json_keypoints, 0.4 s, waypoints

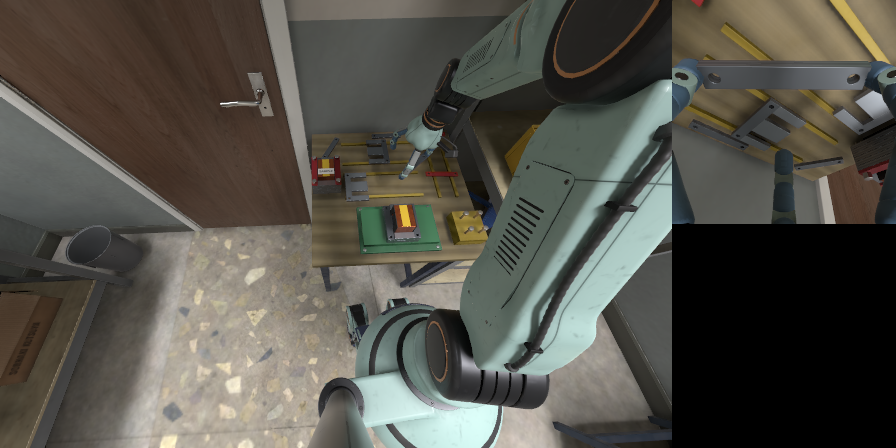R 478 -77 954, 14 11 -98, -13 99 9, 111, tips 0 -70 147, 59 36 147, -45 26 148. Base. Camera 33 202 1492, 42 -6 -91, -13 -99 0
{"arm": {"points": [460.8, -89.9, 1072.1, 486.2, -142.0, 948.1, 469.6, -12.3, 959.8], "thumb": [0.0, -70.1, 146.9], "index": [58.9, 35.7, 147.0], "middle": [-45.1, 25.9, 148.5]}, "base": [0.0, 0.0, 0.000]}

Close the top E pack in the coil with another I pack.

{"arm": {"points": [387.6, 6.6, 1075.5, 427.9, -23.9, 952.0, 366.3, 74.3, 962.6], "thumb": [0.0, -59.2, 148.2], "index": [48.4, 22.5, 148.3], "middle": [-45.4, 25.9, 148.4]}, "base": [0.0, -0.2, 0.000]}
